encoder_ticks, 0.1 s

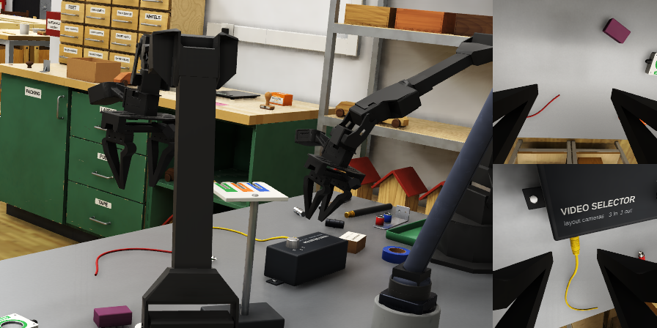R joints 55 -7 127 -8 41 70, 278 -197 92, 27 21 -94, 13 96 25, 40. L joints 43 15 77 -5 90 40, 388 192 188, 3 8 -100, 4 100 9, 66. Camera -430 1136 479, 54 -82 -20, -82 -56 9
2669,1968,3492,1953,2517,2839,40,2532,2222,2920,1993,3071,2508,66

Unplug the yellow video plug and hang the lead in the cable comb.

2682,1983,3488,1940,2500,2861,40,2519,2216,2927,1993,3071,2497,66
